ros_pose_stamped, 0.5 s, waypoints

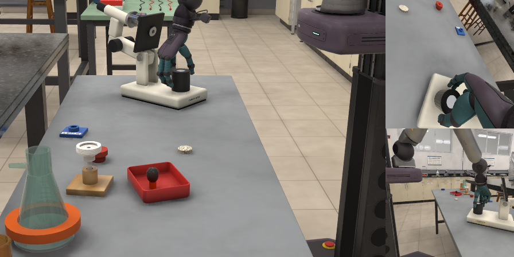R 442 -242 82, -29 -12 -95, 88 36 -32, 68, tips 15 5 124, 23 88 126, 6 88 126, -10 40 66, -21 39 59. Camera 786 1499 529, -20 -92 -33, -98 21 1
pose: {position: {x: 0.4416, y: -0.2421, z: 0.0824}, orientation: {x: -0.550, y: -0.820, z: 0.133, w: 0.088}}
gripper: {position: 0.0680}
thumb: {thumb_x: 0.0149, thumb_y: 0.0051, thumb_z: 0.1244}
index: {index_x: 0.0234, index_y: 0.0882, index_z: 0.1255}
middle: {middle_x: 0.0064, middle_y: 0.0880, middle_z: 0.1257}
ring: {ring_x: -0.0100, ring_y: 0.0404, ring_z: 0.0660}
little: {little_x: -0.0214, little_y: 0.0393, little_z: 0.0594}

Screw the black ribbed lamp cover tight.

pose: {position: {x: 0.4380, y: -0.2432, z: 0.0821}, orientation: {x: 0.088, y: -0.984, z: 0.156, w: -0.013}}
gripper: {position: 0.0677}
thumb: {thumb_x: 0.0150, thumb_y: 0.0047, thumb_z: 0.1244}
index: {index_x: 0.0233, index_y: 0.0880, index_z: 0.1255}
middle: {middle_x: 0.0065, middle_y: 0.0883, middle_z: 0.1257}
ring: {ring_x: -0.0100, ring_y: 0.0404, ring_z: 0.0658}
little: {little_x: -0.0207, little_y: 0.0393, little_z: 0.0594}
